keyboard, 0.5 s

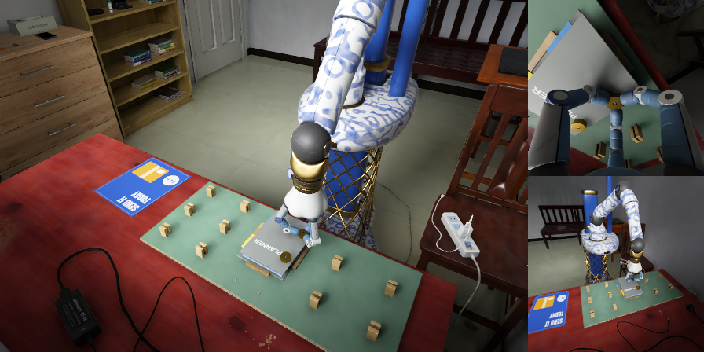R 81 586 532, 0 100 0, 97 0 -23, 18, tips 0 -18 132, 14 8 132, -14 9 132. Base. Camera 1377, -1 61 79, 100 2 0

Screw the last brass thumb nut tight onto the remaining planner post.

> a1 f1 s1 e59 x15 index 0 -1 -1 middle 1 0 -1
